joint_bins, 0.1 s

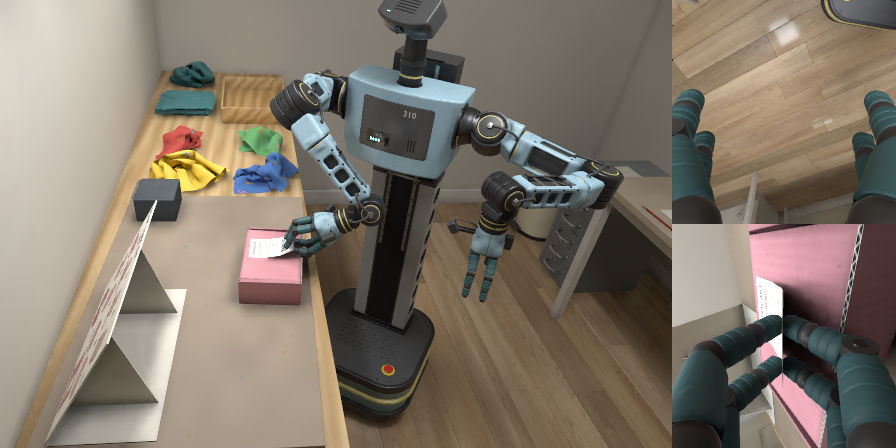R joints 106 -7 -131 98 82 -103 -19, 441 -122 903, 41 -76 -50, -24 44 -87, 0, tips 19 -7 130, 19 5 129, -19 5 129, -19 -7 129. L joints 42 81 -37 126 87 -98 49, 374 327 950, 0 0 -100, -99 -14 0, 112, tips 19 67 131, 19 -66 131, -19 -66 131, -19 66 131. Torso joints 673. Base. Camera 1331 375 1669, -76 -32 -57, -44 89 8

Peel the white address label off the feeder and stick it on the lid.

128 128 128 128 128 128 128 0 128 128 128 128 128 128 128 128 128 128 128 128 128 128 128 128 128 128 128 255 128 128 128 128 128 128 128 128 128 128 128 128 128 128 128 128
